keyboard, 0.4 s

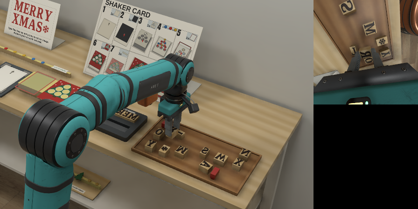R 94 1054 1297, 0 100 0, -60 0 -80, 33. Camera 1923, 2 59 80, 100 -4 0

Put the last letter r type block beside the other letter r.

> a35 r4 w28 i1 e32 l1 x9
